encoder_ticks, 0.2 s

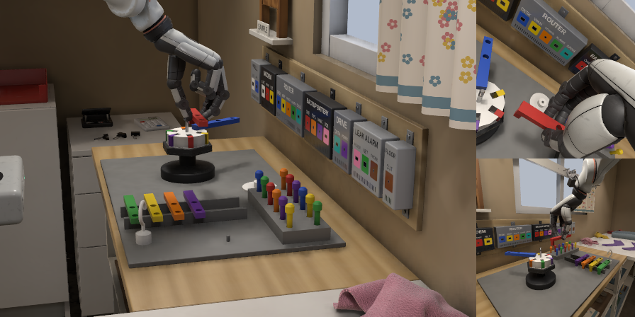R joints 16 -6 121 9 35 -38, 568 -91 193, 0 -1 -100, 100 -1 0, 14, tips 21 49 176, 33 84 178, 9 84 178, -14 60 80, -31 60 73. Torso joints 443. Base. Camera 243 -1760 583, 23 93 -28, 97 -24 0
2233,1974,3424,2149,2450,1618,14,21,49,176,33,84,178,9,84,178,-14,60,80,-31,60,73,443,0,0,2048

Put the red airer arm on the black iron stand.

2185,1961,3438,2106,2443,1699,0,24,78,165,31,69,173,8,71,171,-15,62,79,-31,60,73,443,0,0,2048
